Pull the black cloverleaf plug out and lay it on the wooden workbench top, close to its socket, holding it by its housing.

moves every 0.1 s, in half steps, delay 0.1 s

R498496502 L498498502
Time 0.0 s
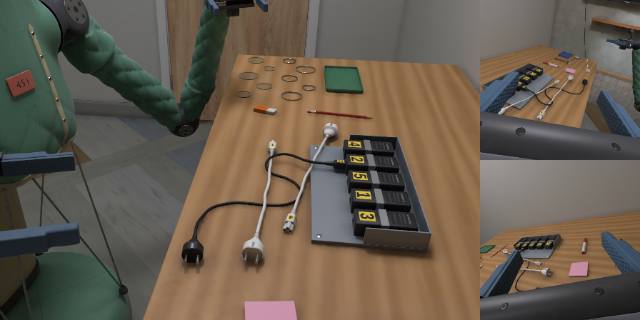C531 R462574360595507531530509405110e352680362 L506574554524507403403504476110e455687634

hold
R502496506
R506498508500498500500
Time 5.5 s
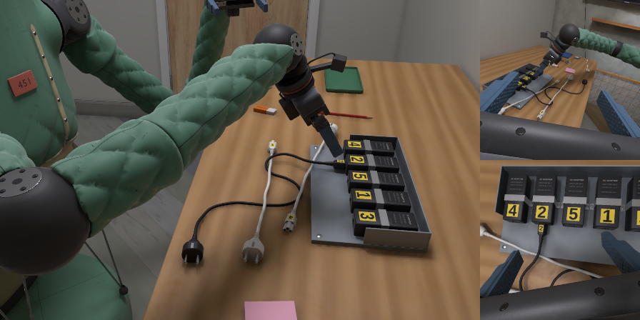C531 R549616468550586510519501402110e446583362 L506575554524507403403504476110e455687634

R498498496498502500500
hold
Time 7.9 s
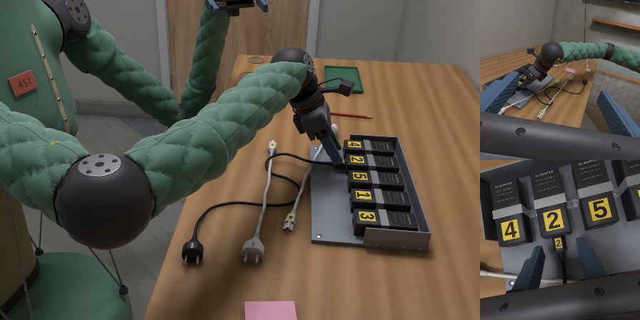C531 R558633481550586494489500401044e461588378 L506575554524507403403504476110e456687634

R504520500
R500510500
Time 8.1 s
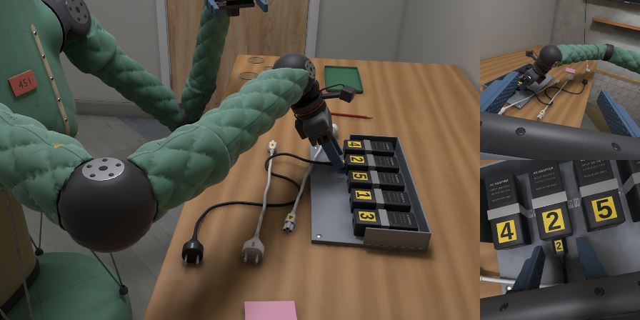C531 R559636481551586494489500401044e462590378 L506575554524507403403504476110e456687634

hold
hold
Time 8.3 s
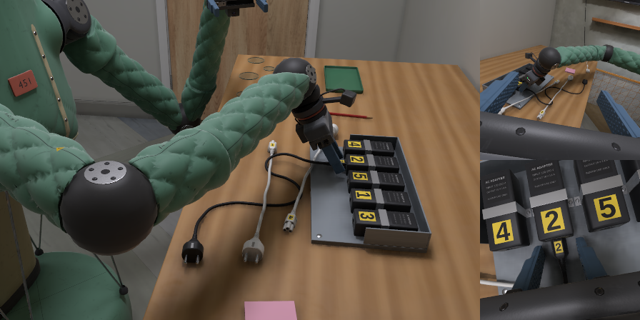C531 R559638481550586494489500401044e462591379 L506575554524507403403504476110e456687634

R498498498500500498460
R498498498500500500460
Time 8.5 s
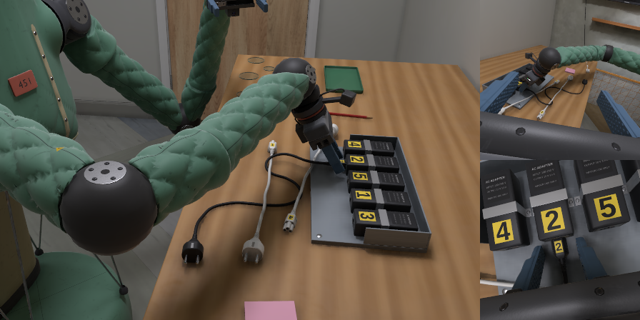C531 R559638481551586494489500401044e462591379 L506575554524507403403504476110e456687634

R498496498500500500460
R498496500500500500477
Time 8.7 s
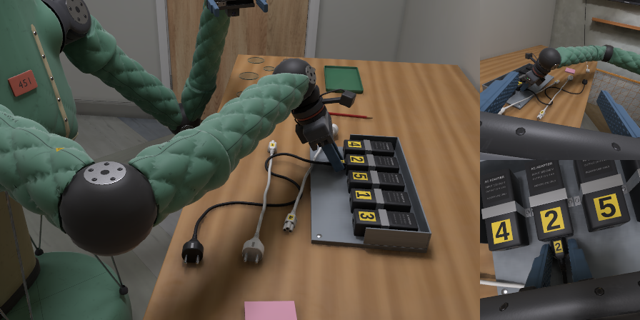C531 R559638481550586494489500401021e462591379 L506575554524507403403504476110e456687634

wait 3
R498496498
hold
hold
R494496498
R488496501
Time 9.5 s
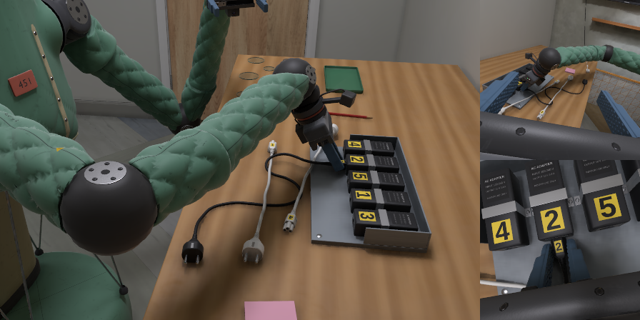C531 R559638481550586494489500401020e462591379 L506575554524507403403504476110e456687634

R482496501
R476496501
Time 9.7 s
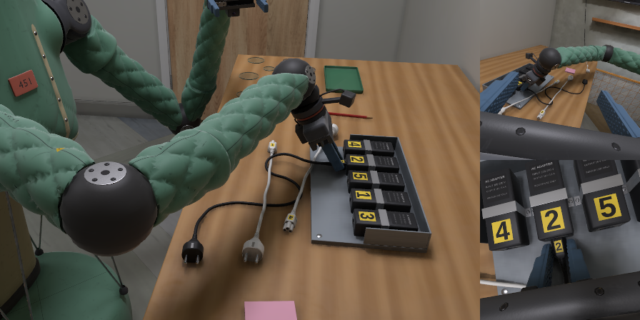C531 R559638481551586494489500401020e462591378 L506575554524507403403504476110e456687634

R468496501500500502500
R462494502
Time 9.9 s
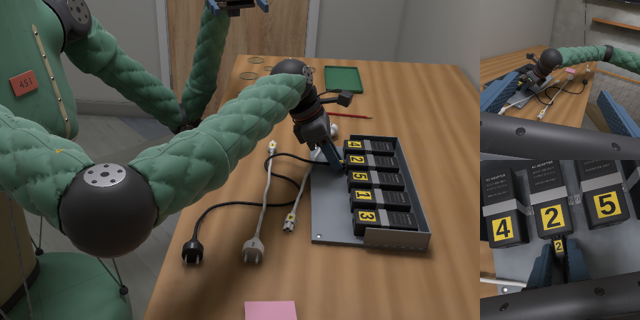C531 R558638481552585494489500401020e461591378 L506575554524507403403504476110e456687634

R460490502
R464488502
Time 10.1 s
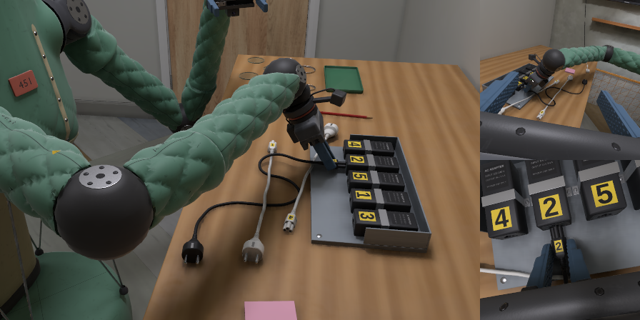C531 R554638482551586494489500401020e460591377 L505574554524507403403504476110e456687634

R472490501
R482490501
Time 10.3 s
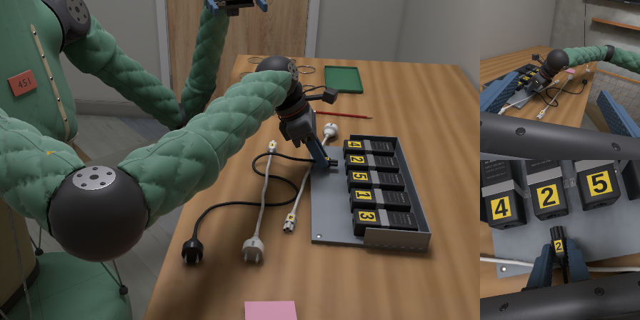C531 R551637482551586494489500401020e459591376 L505574554524507403403504476110e456687634

R490492500
hold
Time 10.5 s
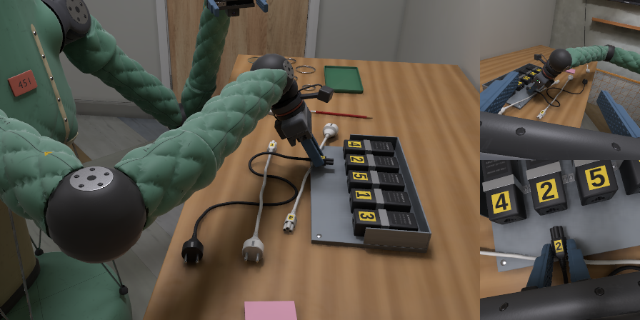C531 R548637482551586494489500401020e459591375 L506575554524507403403504476110e455687634

hold
R488496503500498500500
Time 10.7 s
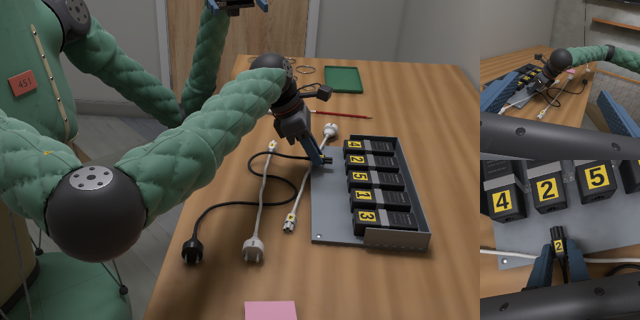C531 R548636482551586494489500401020e459591375 L506575554524507403403504476110e456687634

R478496509500496500500
R461496518500492500500e500498500
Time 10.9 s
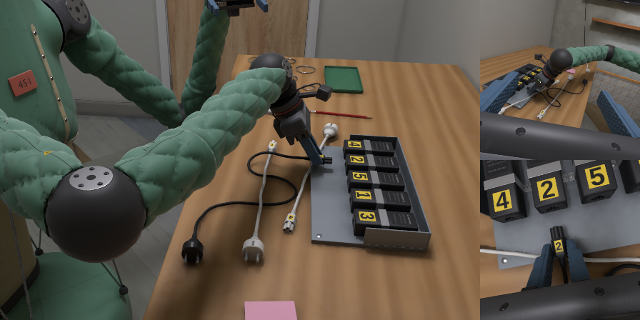C531 R547636483551586495490500401020e459591375 L506575554524507403403504476110e456687634

R445498526500488500500
R439500531500486502500
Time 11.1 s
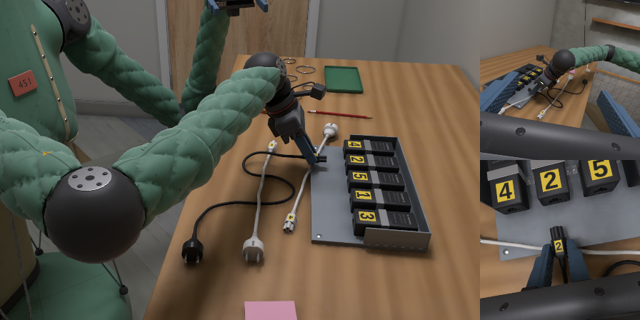C531 R543636485551586496492500400020e458590374 L506575554524507403403504476110e456687634

R443504531500488502500
R461514522500492502500
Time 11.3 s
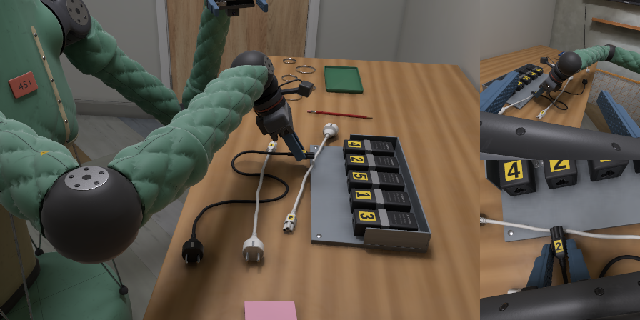C531 R537636488551586498498500400020e458590374 L506574554524507403403504476110e456687634

R480522511
R496522502
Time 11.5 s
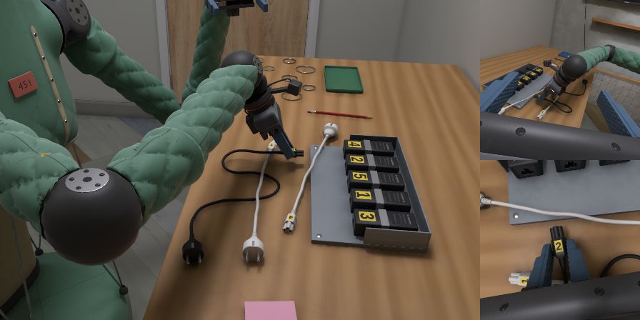C531 R533638491551586500501500400020e458591374 L505574554524507403403504476110e456687634

R502516500
R504512500
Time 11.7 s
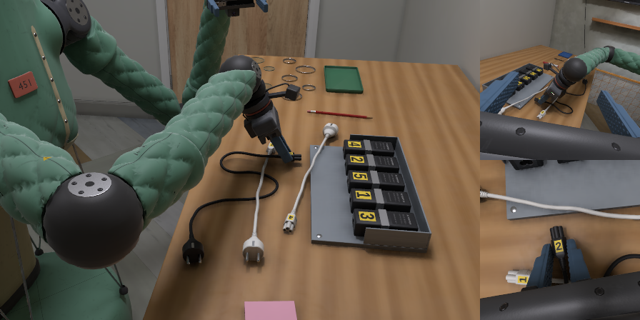C531 R532640491550587500501500400020e458593374 L506575554524507403403504476110e456687634

R502508500
R500504500
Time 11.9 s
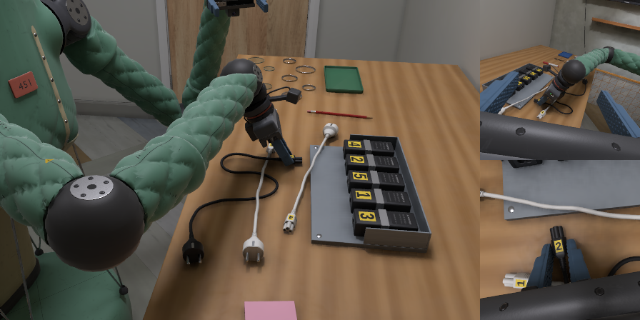C531 R533642491550587500501500400020e458594374 L506575554524507403403504476110e456687634

hold
hold
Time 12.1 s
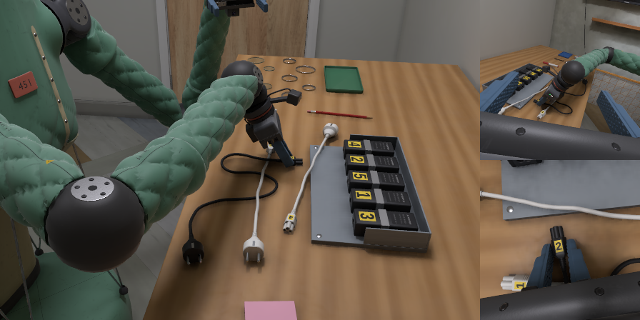C531 R533643491550586500501500400020e458594375 L506574554524507403403504476110e456687634

hold
hold
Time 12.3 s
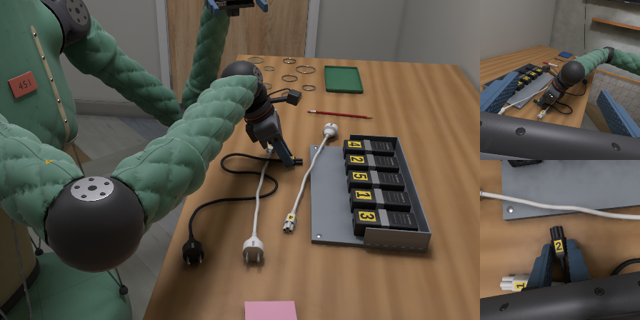C531 R533643491550586500501500400020e458594375 L506575554524507403403504476110e456687634

hold
hold
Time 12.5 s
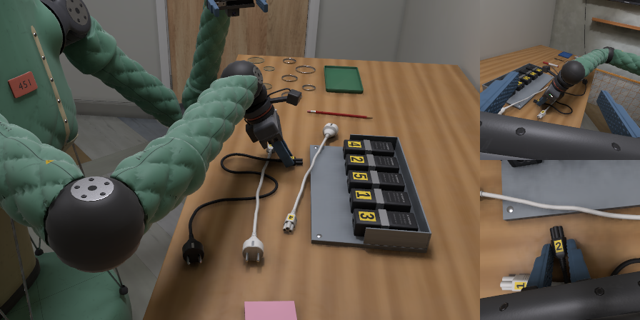C531 R533643491550586500501500400020e458594375 L506575554524507403403504476110e456687634

hold
hold
R500500498500500500520
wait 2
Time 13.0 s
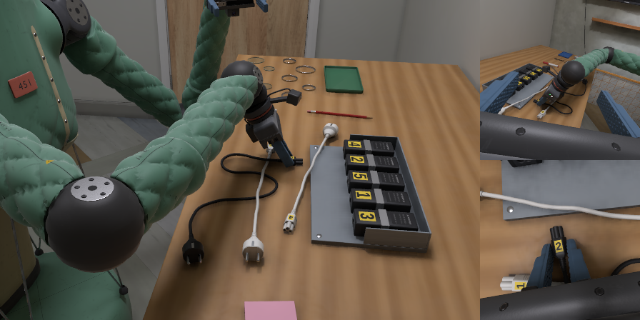C531 R533643491550586500501499400028e458595375 L506575554524507403403504476110e456687634

R498498500
hold
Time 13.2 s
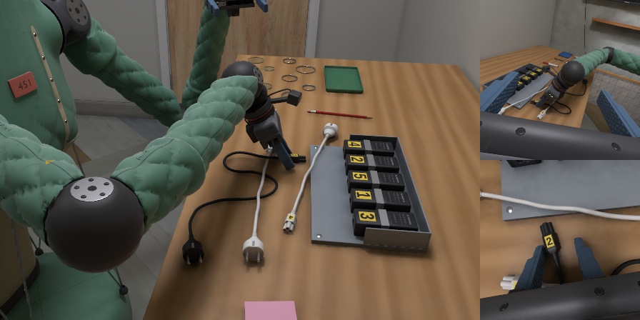C531 R533643491550586500501500400040e458595375 L506575554524507403403504476110e456687634

hold
R498496500
R498490500
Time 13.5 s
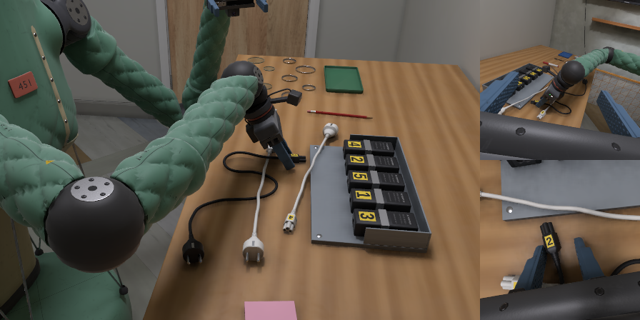C531 R533643491550586500501499400040e458594375 L506575554524507403403504476110e456687634

R496480498e500488498
R492464498
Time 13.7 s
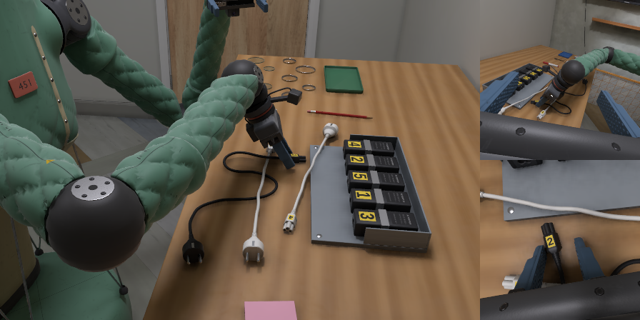C531 R533642491550586500501500400040e459594375 L506575554524507403403504476110e456687634

R488450499
R482442499
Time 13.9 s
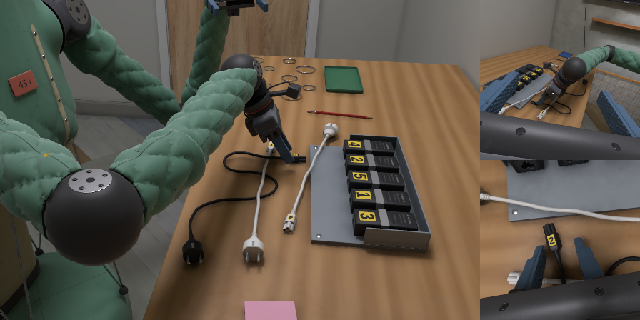C531 R533638491550586500501500400040e458591374 L506575554524507403403504476110e456687634

R474436499
R466430500
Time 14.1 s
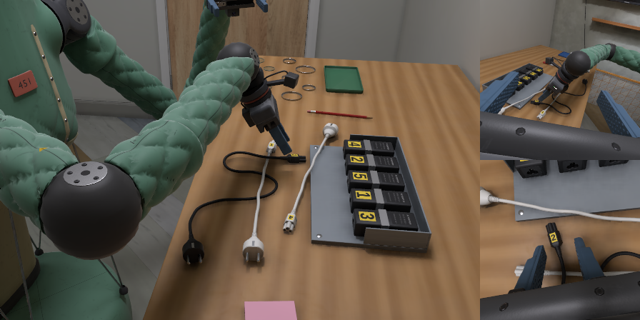C531 R530632491550586500501500400040e458589374 L506575554524507403403504476110e456687634

R464432498e494464492
R468444499
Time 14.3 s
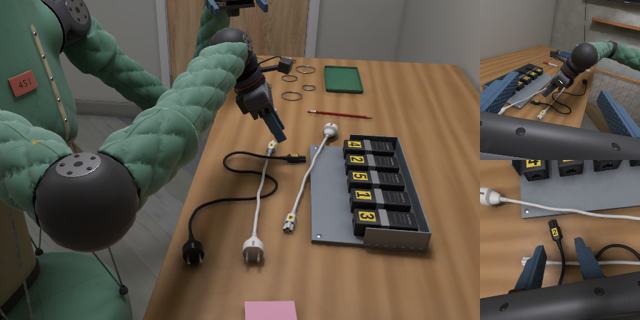C531 R527624491551586500501500400040e457585373 L506575554524507403403504476110e456687634

R476452499
R482470499
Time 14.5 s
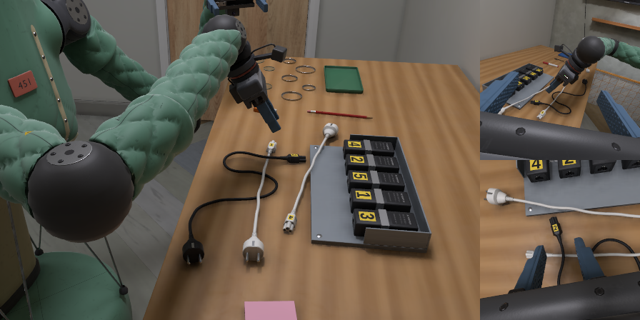C531 R524618491551586500501500400040e457581372 L505574554524507403403504476110e456687634

R490482498
hold
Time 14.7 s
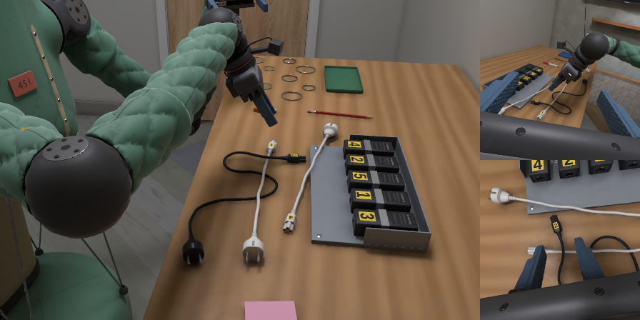C531 R522616491550586500501500400040e456579372 L506575554524507403403504476110e456687634

hold
hold
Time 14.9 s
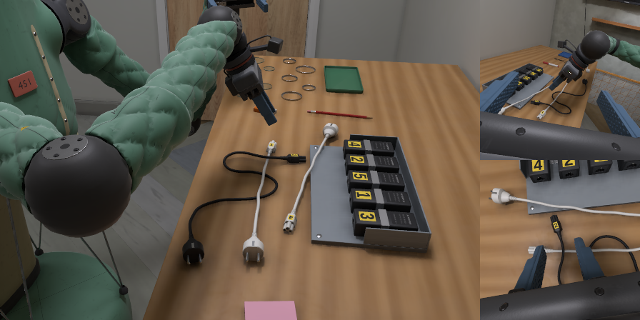C531 R522615491550586500501500400040e456579372 L506575554524507403403504476110e456687634

hold
hold
